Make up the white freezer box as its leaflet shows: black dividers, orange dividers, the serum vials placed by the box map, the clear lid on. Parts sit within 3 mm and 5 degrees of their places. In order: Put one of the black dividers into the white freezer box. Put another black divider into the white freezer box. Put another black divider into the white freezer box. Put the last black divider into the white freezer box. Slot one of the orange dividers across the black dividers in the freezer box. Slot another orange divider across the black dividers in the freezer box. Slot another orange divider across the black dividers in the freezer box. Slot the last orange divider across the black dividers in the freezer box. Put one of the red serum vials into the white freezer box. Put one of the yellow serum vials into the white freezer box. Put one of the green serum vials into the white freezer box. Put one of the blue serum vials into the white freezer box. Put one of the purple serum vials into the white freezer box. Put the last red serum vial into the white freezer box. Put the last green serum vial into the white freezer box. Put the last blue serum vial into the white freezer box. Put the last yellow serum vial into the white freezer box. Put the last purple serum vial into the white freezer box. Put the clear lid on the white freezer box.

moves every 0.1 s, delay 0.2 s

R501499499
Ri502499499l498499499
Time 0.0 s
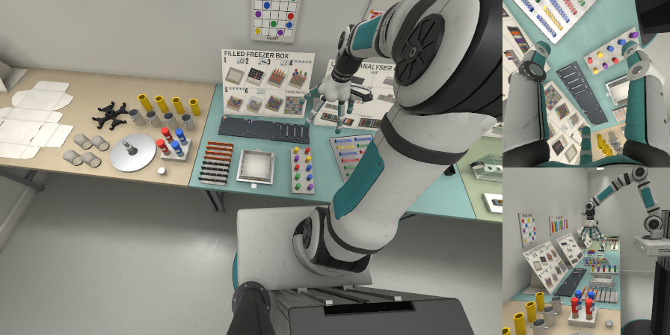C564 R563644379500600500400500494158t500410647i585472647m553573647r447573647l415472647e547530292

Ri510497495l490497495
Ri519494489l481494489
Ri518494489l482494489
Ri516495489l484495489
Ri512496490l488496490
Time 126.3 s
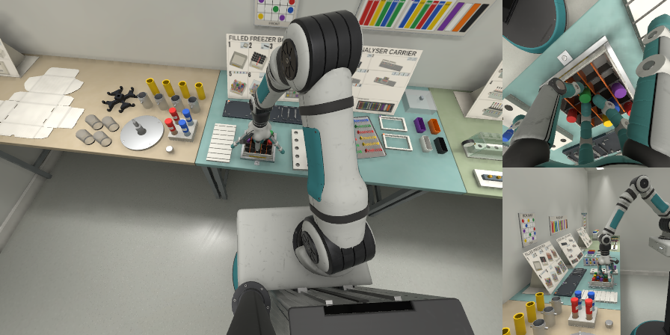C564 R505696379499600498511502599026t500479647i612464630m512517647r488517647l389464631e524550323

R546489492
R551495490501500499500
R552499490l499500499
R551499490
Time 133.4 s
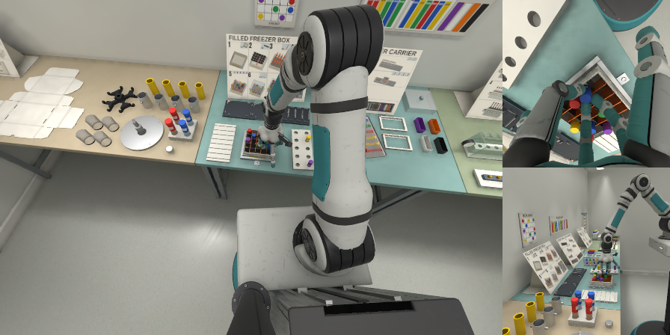C564 R517699377502600500402502520017t500484647i602467638m509513647r490513647l399467638e529550324

Rt500499500m501501500r499501500
Rt500499500m501501500
Rt500498500m502502500r499502500
hold
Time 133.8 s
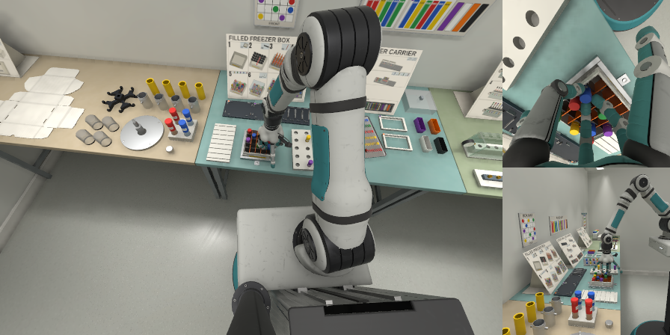C564 R517699377502600500402502520019t500482647i602467638m510514647r489514647l399467638e529550324

Ri505499497l495498497
Ri508498494l493498495
Ri508497493l492497494
R501498499i506498494m501501500r500501500l493498495
R502492499500502500500t500498500i504498496m502502500r499502500
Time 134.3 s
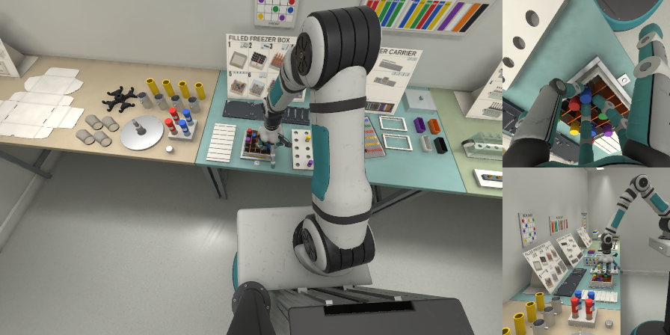C564 R517699377502600500402502520023t500480647i607466635m511516647r488515647l394465635e529550324

R504484500500506500500i503499497l497499498
R516481504500519501500i502499499m501501500
R531483508500533501500
R544489513500540501500
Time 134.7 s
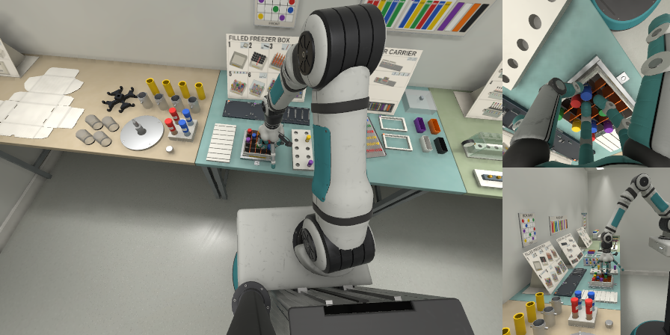C564 R520694378502600500406502533027t500479647i612463629m513517647r487517647l388464630e531547321

R551496515500541501500
R553499515500541500500
R553500514500541500500
R553499515501540500500
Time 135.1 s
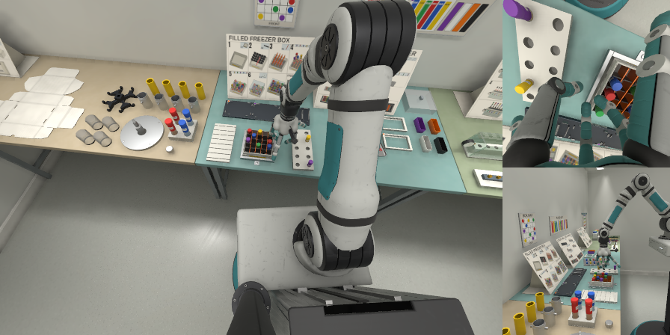C564 R540691385500600499441501581027t500478647i613463629m513517647r487517647l388463629e541548323

R550500514501539500500
R541504511500535500500
R529508507500528500500
R516510504501518499500
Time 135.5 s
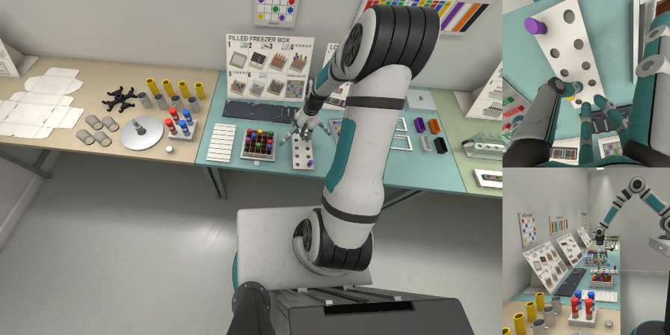C564 R558692390499600500488500599027t500478647i613463629m513517647r487517647l388463629e551551326

R506509501501509499500
R501505499
R500501499
hold
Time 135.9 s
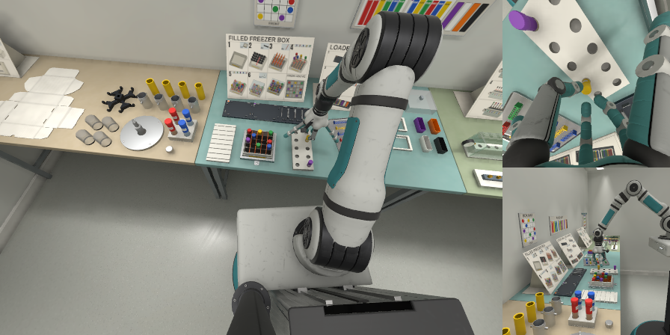C564 R564696392500600500512500599027t500478647i613463629m513517647r487517647l388463629e553554328

hold
hold
hold
R499499499
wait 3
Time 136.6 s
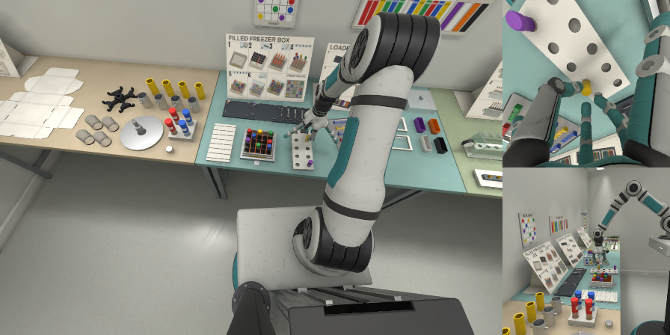C564 R564696392500600500512500599027t500478647i613463629m513517647r487517647l388463629e553554329

R500505499t500505500m498497500r503496500
R500510499t500506500m497496500r504495500
R500511499t500506500m497496500
R501508499t500506499m497495499r504495499
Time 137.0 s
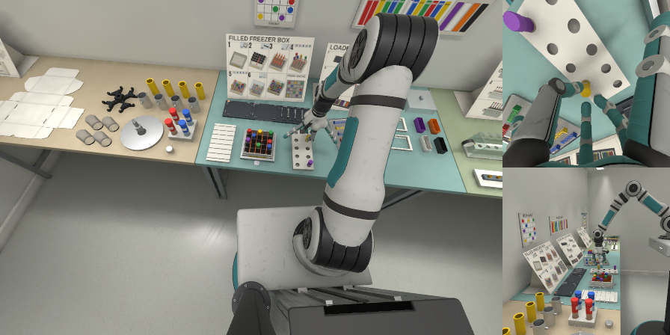C564 R564699392500600500512500599020t500483647i613463629m511515647r490514647l388463629e553555330

R501504499t500501499m497495500r501499499
Rt500503498m499499499r502497498
Rt500505497i498501501m498498498r503495497l503501503
R500500499i497501503r503496498l506502505
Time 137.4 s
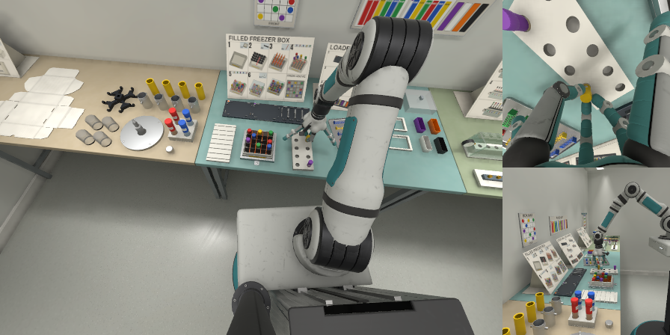C564 R564701392500600500512500599017t500484647i613463629m510513647r490513647l388463629e553557331

Rt500505498i496502504
Ri498501502l505502504
R500498499i498501501l505502504
R500492499
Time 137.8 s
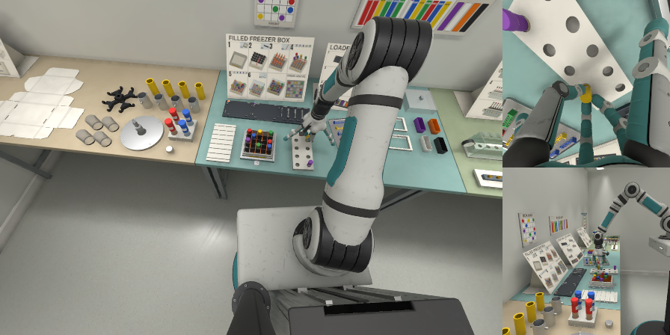C564 R564701392500600500512500599016t500485647i608465634m510513647r491514647l394466635e553557331

R499484499
R495472498i496501503r502495498l502501502
R487464496
R473467492
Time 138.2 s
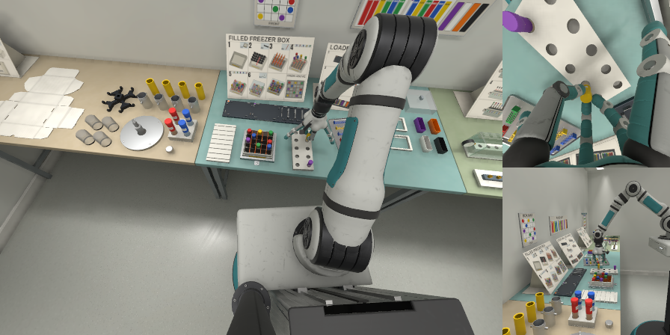C564 R563694392500600500511500599016t500485647i606466635m510513647r491514647l397467637e552553327

R460477490
R452488488i499500501r503495497l499499499
R450494487
R450497487
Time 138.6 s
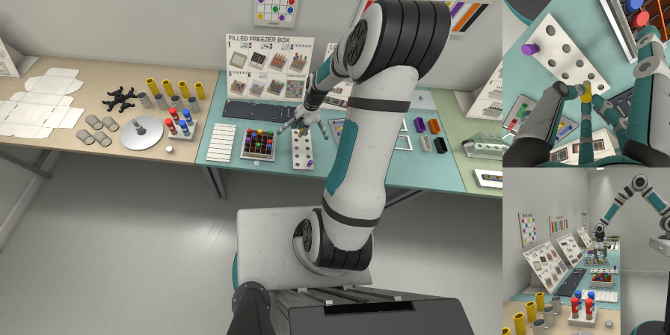C564 R547684388500600500512500599016t500485647i602467638m510513647r490513648l398467638e544545320

R451499487
R451499487i501500499r503496498l501500500
R450499488
R450499488
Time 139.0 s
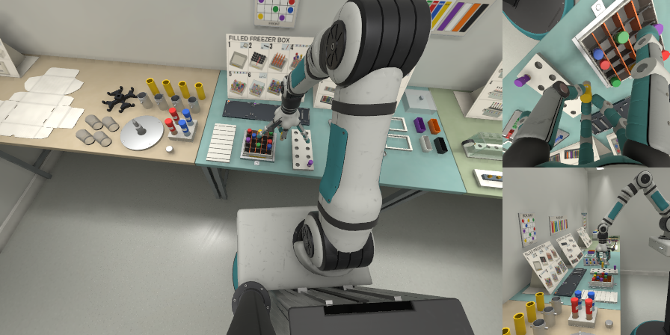C564 R523683382501600500512500599016t500485647i602467638m510513647r491513647l397466637e535543317

R451500487i499500500l501500501
R452500487
R455501488
R462504490
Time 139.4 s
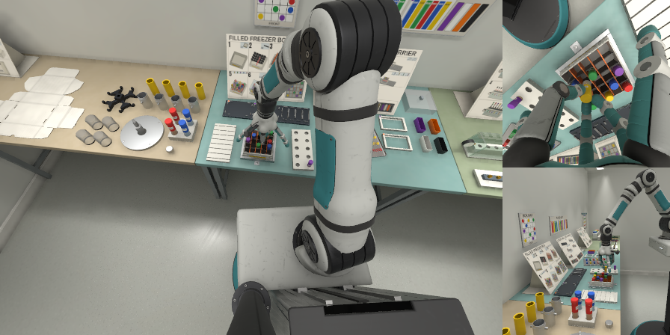C564 R502684377501600500512500599016t500485647i602467638m510513647r491514647l398466638e526543315

R471508492
R484509496
R496508498
R501505499
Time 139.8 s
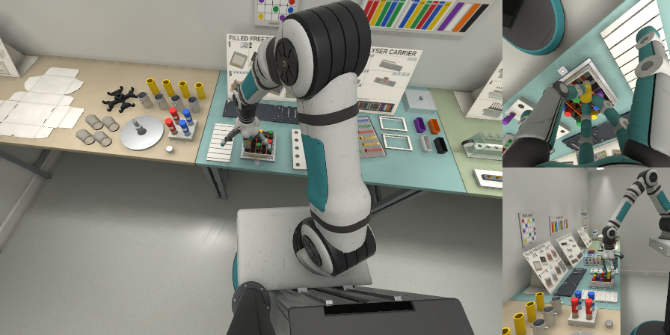C564 R491687375501600500512500599016t500485647i601467638m510513647r491514647l399467638e519546315

R502501499500500501500
hold
hold
hold
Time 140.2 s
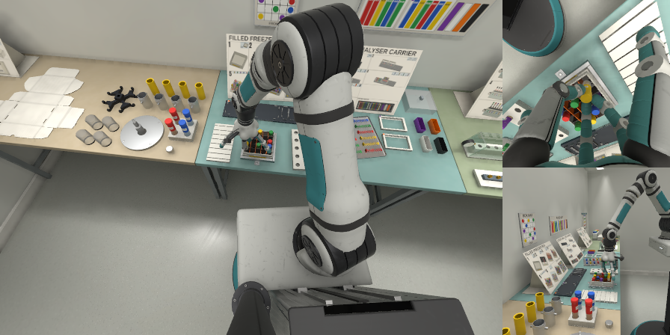C564 R491688374500600500512500599016t500485647i601467638m510513647r491514647l399467638e519546316

hold
hold
R502499499
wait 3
R500502499499500499500r502495497
R500505499498500498500
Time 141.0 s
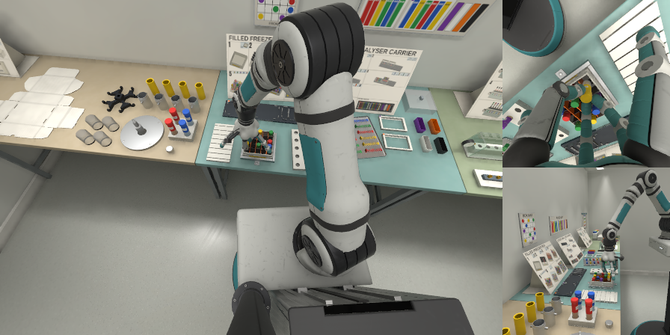C564 R491688374500600500512500599016t500485647i601467638m510513647r491514647l399467638e519546316

R501509500498500498500
R501511500
R501514499
R501515498
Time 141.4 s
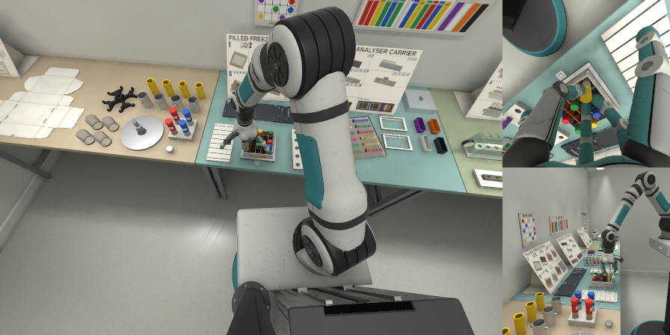C564 R491692375502600498512502599016t500485647i601467638m510513646r490513647l399467638e517549319

R501513499
R501509499t500503498m499498499r502496498
R501505499t500501500m500499500r501499500
R501503499t500499500m500501500r500501500
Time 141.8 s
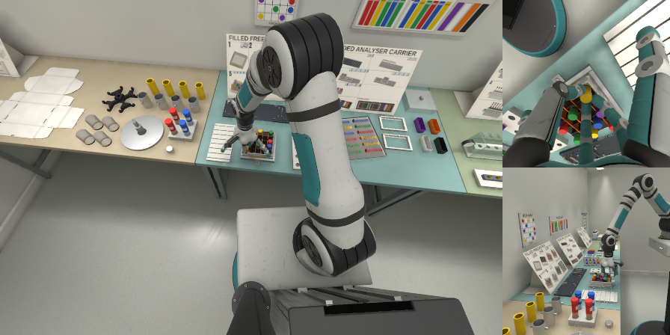C564 R491698374502600498512502599016t500484647i601467638m510513646r490513647l399467638e516552322

Rm500501500
Rt500499500m501501500r499501500
Rt500499500m501501500
Rt500497500m502502500r498502500
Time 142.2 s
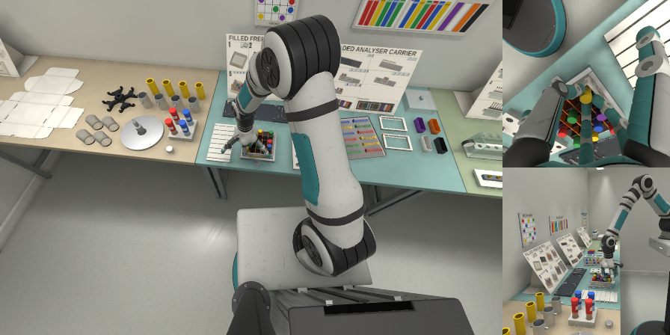C564 R491699374502600498512502599019t500483647i601467638m510514647r489515647l399467638e516553322

Rm501502500
Ri504499498m500501500l496499497
Rt500500499i507498495r500500499l493498494
Ri508498494l491497493
R501497499t500499499i507498494m501501500r500500499l492498494
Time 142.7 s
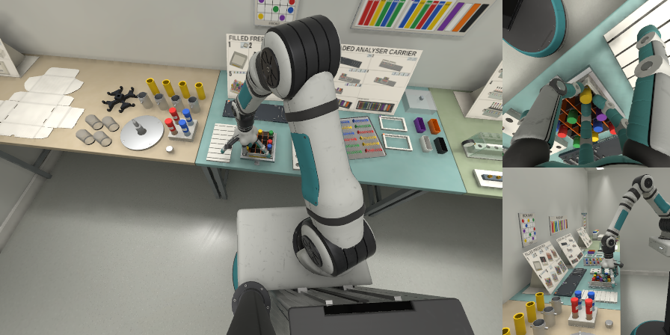C564 R491699374502600498512502599023t500480647i605466636m511516647r488516647l396466636e516553322

R501491499t500498500m502502500r499502500l495499496
R505485499i503499497l498500498
R520482495
R536483491l497499497
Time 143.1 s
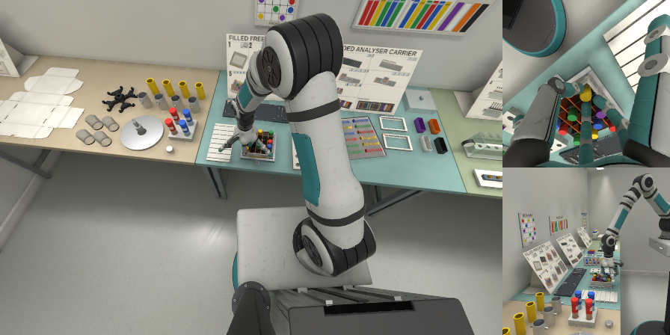C564 R492696374502600498511502599026t500479647i612464630m512517646r488517646l389464631e517551321

R547489488501500501500l497499497
R551495487l497499497
R552498487l497499497
R552499488
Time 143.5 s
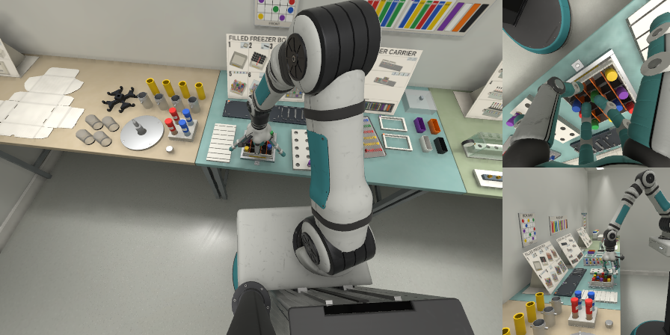C564 R510691370501600499511501599027t500479647i612464629m513518647r488518647l390464632e527544316

R553500487
R553499487501500500500
R552499487
R552499487
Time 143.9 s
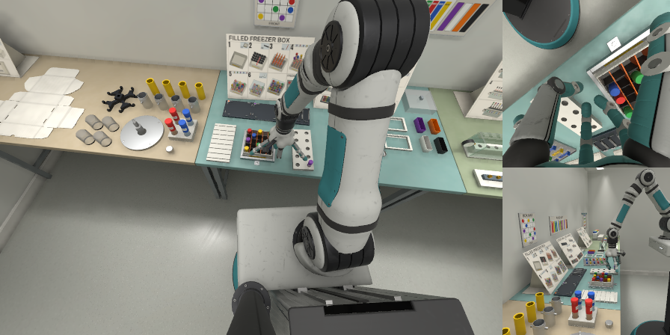C564 R535691365500600500511500599027t500479647i612464629m513518647r488518647l389464631e537541314

R552500487
R550501488500500500500
R542504490
R532508492
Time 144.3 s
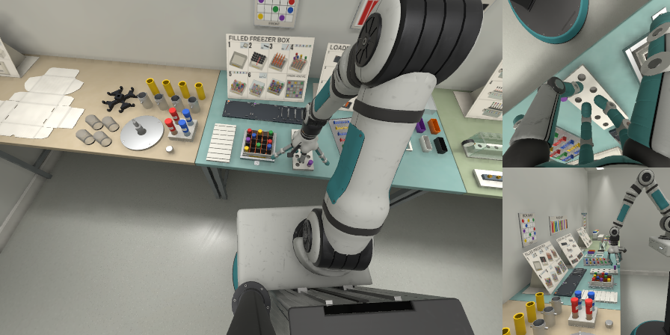C564 R556692360499600500511500599027t500479647i612464629m513518647r488518647l389464631e548540312

R518510495
R507509498
R501505499
R500502499501501500500
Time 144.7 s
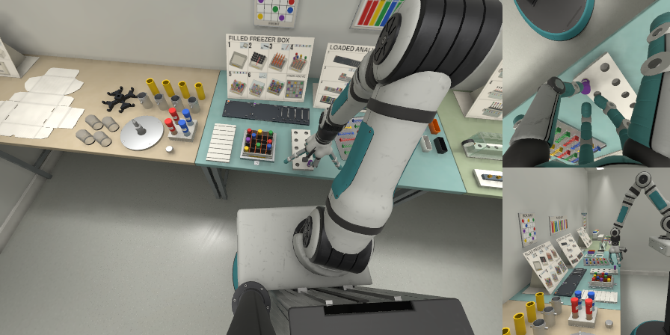C564 R562695359499600500511500599027t500479647i612464629m513518647r488518647l389464631e553542314

hold
R501499499
R500500499t500502500m499499500r501498500l498499498
R500504499t500505500m497496500r503496500
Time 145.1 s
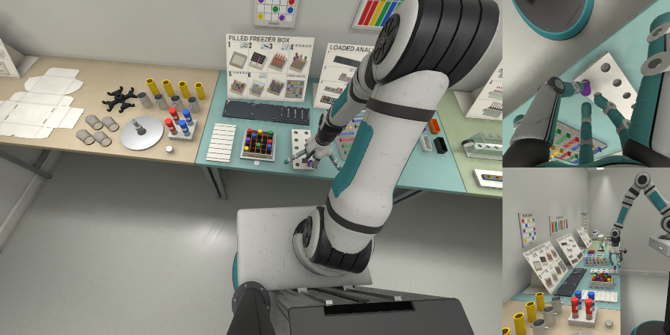C564 R562696359499600500512500599027t500479647i612464629m513518647r488518647l389464631e553542314

R499509499
R500510499t500505500m497496500r503496500
R500509499t500505500m497496500r503496500
Rt500500499m497496500r500499500
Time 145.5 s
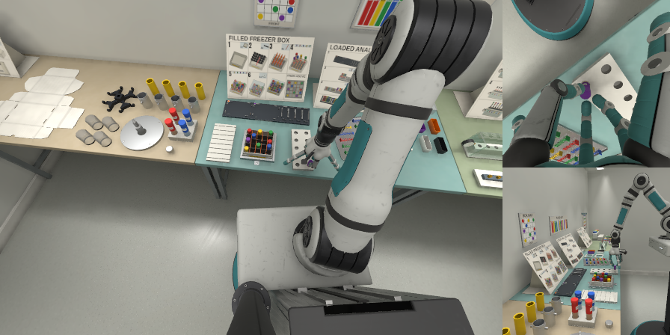C564 R562699359500600500512500599018t500483647i612464629m510514647r490514647l388464630e553544317

Rt500502499m499499499r501498499
Rt500505497i498501502m498498498r503496497l501500501
Ri496501503l503501503
Rt500505498i495501504l504501504
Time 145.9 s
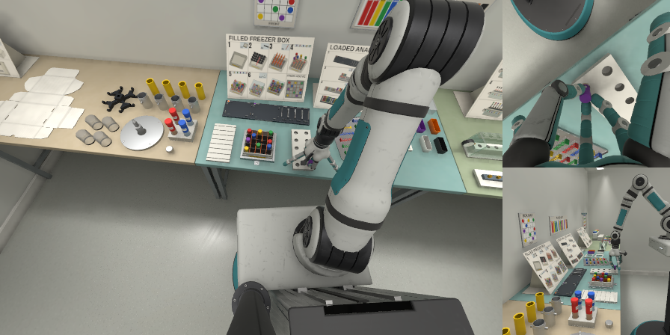C564 R562701359500600500512500599016t500484647i612464630m509513647r490514647l388464630e554545318

Ri495501504r502496498
Ri497501503l503501503
R500492499t500504498i497501503
R499483499i496502503
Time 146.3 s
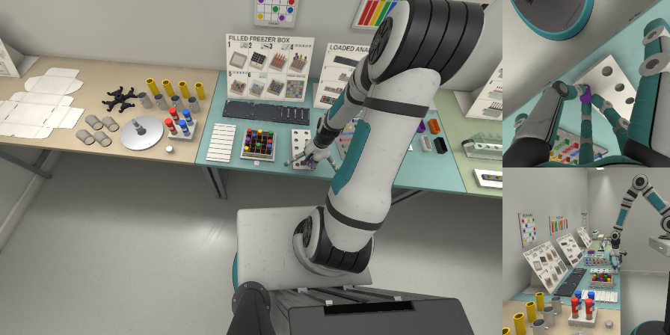C564 R562701359500600500512500599016t500484647i607465634m509513647r490514647l392465633e554545318

R494471501500506500500i495502504
R487464503500512500500
R472468506500516500500
R459478510500518500500
